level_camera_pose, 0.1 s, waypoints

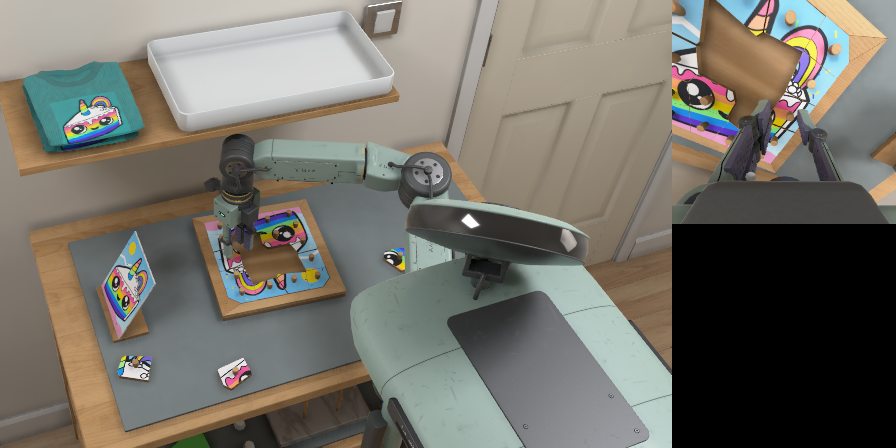R -84 1389 1295, 0 100 0, -65 0 -76, 35. Base. Camera 1463, 7 71 70, 100 -9 0
R479847574500600500435500424035 B500500500

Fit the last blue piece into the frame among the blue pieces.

R504847572500600500435500424060
